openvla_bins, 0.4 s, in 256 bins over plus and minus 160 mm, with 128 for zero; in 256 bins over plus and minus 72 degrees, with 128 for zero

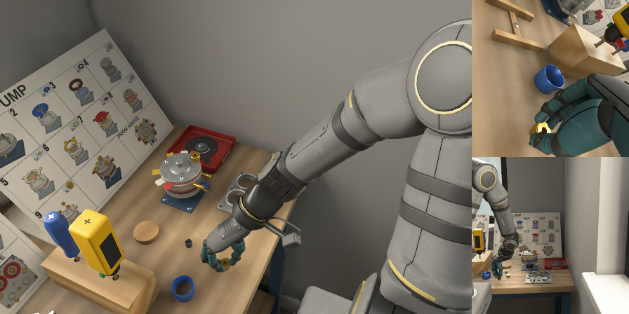R -19 195 674, 4 72 70, -97 20 -16, 11, tips 13 27 104, 20 48 105, 6 52 106. Base. Camera 638, -3 -72 -69

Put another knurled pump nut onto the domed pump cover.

111 74 112 128 119 119 0 128 130 128 127 127 128 128 126 127 128 128 128
